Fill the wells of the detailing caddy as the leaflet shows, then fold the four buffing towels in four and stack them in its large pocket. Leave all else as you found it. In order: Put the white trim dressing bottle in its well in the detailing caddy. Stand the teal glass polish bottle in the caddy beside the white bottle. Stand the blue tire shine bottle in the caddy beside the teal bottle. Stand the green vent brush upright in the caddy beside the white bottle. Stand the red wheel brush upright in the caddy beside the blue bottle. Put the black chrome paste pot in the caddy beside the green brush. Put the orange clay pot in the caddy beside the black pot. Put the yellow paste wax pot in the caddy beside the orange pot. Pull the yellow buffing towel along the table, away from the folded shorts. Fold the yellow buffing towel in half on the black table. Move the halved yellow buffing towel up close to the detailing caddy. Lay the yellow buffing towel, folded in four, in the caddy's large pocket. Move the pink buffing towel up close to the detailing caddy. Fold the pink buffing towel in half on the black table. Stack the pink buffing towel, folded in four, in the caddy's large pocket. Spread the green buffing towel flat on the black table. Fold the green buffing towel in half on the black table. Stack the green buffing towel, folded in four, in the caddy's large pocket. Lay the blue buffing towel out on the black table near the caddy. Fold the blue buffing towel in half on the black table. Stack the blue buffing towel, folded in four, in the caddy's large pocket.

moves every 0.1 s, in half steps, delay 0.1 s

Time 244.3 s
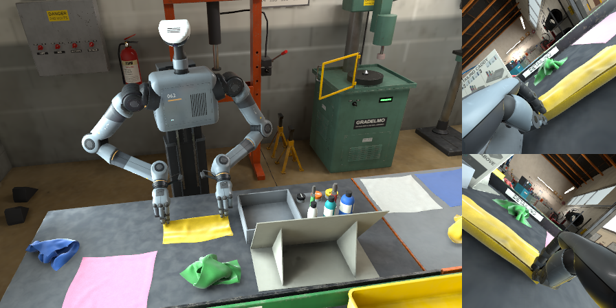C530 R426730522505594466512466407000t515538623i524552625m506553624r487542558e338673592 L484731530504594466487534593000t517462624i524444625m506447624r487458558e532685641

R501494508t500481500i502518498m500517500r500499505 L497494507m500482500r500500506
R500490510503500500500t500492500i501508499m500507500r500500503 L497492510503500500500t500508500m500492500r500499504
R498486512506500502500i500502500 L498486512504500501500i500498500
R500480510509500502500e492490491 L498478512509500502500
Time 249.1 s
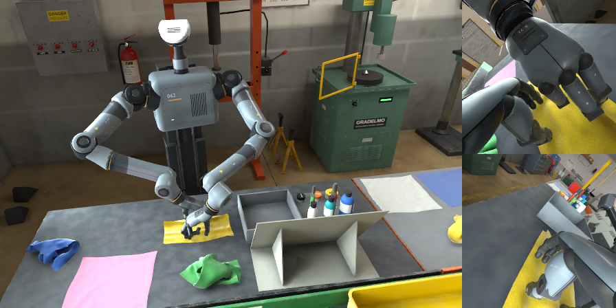C530 R456734526500600500599500513050t516513623i526579625m506580624r487540567e353650539 L459734503500600500599500514050t517487624i527420625m506420625r487460567e529660575

Rt501501500
hold
Rt501504500i500497499m500498500 Lt500497500i500502500m500502500
Rt500506500i500495500m500495500 Lt500495500i500505500m500505500
hold
Ri500496500m500496500 Lt500495500i500504500m500505500
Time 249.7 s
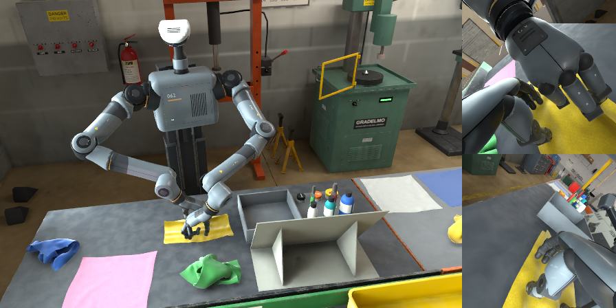C530 R456734526500600500599500513044t517515624i526577624m506577624r487540567e353650539 L459734503500600500599500514046t516486624i526423624m506423624r487460567e529660575

Rt500504500i500495500m500496500 Lt501495500i500504500m500504500
Rt500504500i500495500m500496500 Lm500504501
Rt500504500i500495500m500496500 Lt501495500i500504501m500504501
Rt500504500i500495500m500496500 Lt500495500m500505500
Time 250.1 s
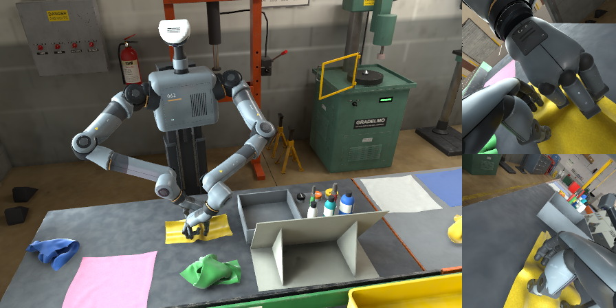C530 R456734526500600500599500513036t516519624i526572625m506572624r487540567e353650539 L459734503500600500599500514038t516482624i526427624m506428625r487460567e529660575

Rt500504500i500495500m500496500 Lt500495500i500504500m500505500
Rt501505500i500495500m500496500 Lt500495500i499506500m500505500
Rt501505500i500495500m500496500 Lt500495500i499506500m500505500
Rt501505500i500495500m500496500 Lt501495500i500505500m500505500
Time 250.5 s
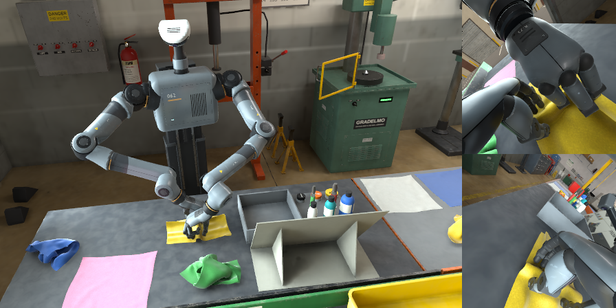C530 R456734526500600500599500513027t516523624i525566625m506567624r487540567e353650539 L459734503500600500599500514028t516478624i525432625m506434625r487460567e529660575

Rt500505500i500495500m500496500 Lt501494500i499506500m500505500
Rt500505500i500495500m500496500 Lt501494500i499506500m500505500
Rt500505500i500495500m500496500 Lt500494500i499506500m500505500
Rt500505500i500495500m500496500 Lt500494500i499506500m500505500
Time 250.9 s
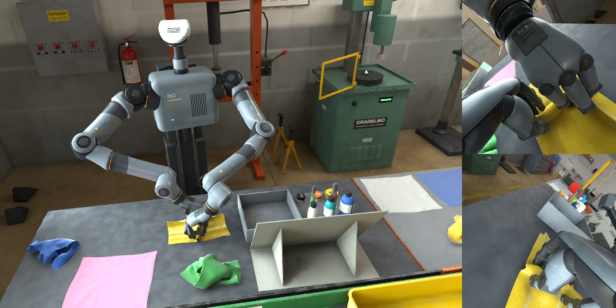C530 R456734526500600500599500513017t516528624i525561625m506562624r487540567e353650539 L459734504500600500599500514017t517473624i525439625m506440625r487460567e529660575

Rt501505500i500495500m500496500 Lt500494500i499506500m500505500
Rt501506500i499494500m500496500 Lt500493500i499507500m500505500
Rt501507500i499494500m500495501 Lt500493500i499507500m500505500
Rt501505499i499493499m500495500 Lt500493499i499508499m500505500
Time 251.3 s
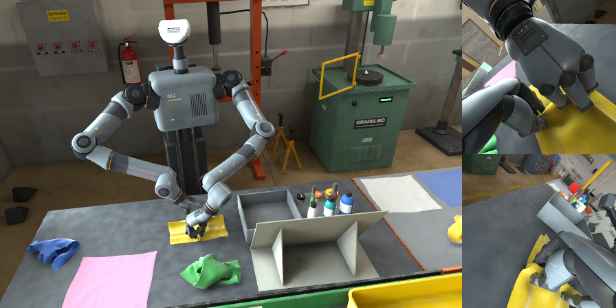C530 R456734526500600500599500513010t516530624i524557625m506558625r487540567e353650539 L459734504500600500599500514006t517468624i524445626m506446625r487460567e529660575

Rt501503499i500498499m500494500 Lt500492499i499507498m500506500
Rm500494499 Lt501492498m500503499
Rm500495500 Lt502482494i499509497m500507496r500500498
Rm500495500 Lt504472489i499514494m500512493r500500497
